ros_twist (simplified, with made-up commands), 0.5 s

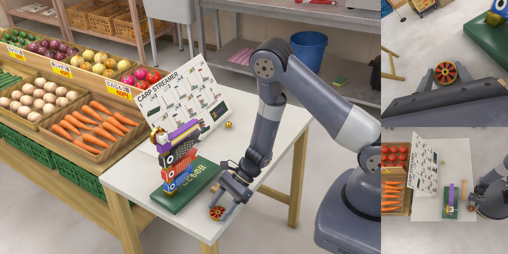R 461 186 17, 27 71 -65, 93 -36 -1, 55. Base. Camera -28 836 948, 53 -61 -59, -80 -60 -10

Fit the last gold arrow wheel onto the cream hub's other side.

twist: {linear: {x: 0.001, y: 0.000, z: 0.023}, angular: {x: 0.01, y: -0.01, z: 0.00}}
gripper: {position: 0.045}
cmd_vel: {linear: {x: 0.000, y: 0.000}, angular: {z: 0.000}}
